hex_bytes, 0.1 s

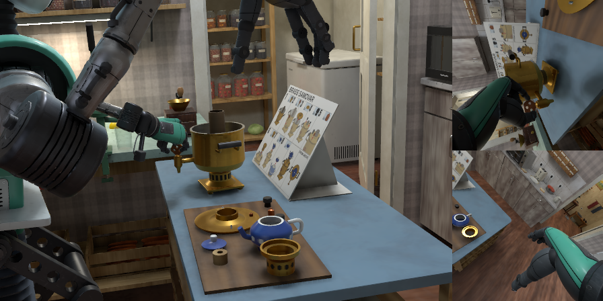R 65 78 752, 0 100 0, 91 -1 42, 96, tips 15 -12 123, 21 106 124, 4 106 125, -13 107 122, -28 104 102. L -172 400 1528, -7 62 78, -100 1 -9, 15, tips 15 -25 125, 15 -68 125, 7 -43 74, -10 -40 66, -21 -39 60. Base. Camera 546, -1 26 97, 100 5 0

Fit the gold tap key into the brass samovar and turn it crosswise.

8008008008008008000008008008008008008008008008008008008008008008007DF80B7DF7F587E74FD8B800800800800800800800800800800800800800800800800800800
